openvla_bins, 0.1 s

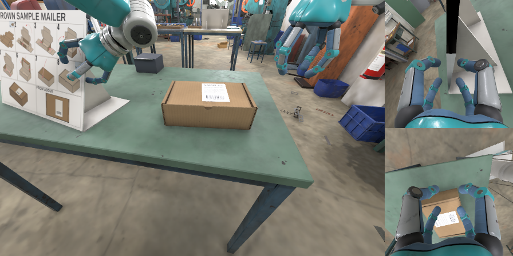R 225 -135 313, 0 77 64, -90 28 -32, 53, tips 0 -33 123, 33 0 123, 0 33 123, -33 0 123. L -299 -152 372, -88 32 35, -3 -76 64, 46, tips 0 30 123, 29 0 123, 0 -29 123, -29 0 123. Base. Head 0 40. Camera 268, 0 -77 -64

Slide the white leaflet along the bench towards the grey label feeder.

128 128 128 128 128 128 107 128 128 128 128 128 128 128 128 128 128 128 128 134 129 126 128 128 128 90 128 128 128 128 128 128 128 128 128 128 128 128 128 128 128 128 128
